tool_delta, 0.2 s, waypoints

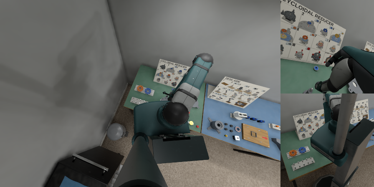R 336 934 377, -5 96 27, 74 -15 65, 34, tips 15 12 124, 15 78 125, 6 44 74. Base. Camera 1107, 0 93 36, 100 0 0

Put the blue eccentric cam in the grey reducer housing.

R492527528507505516493t500503500i500499500m501500500 B500500500
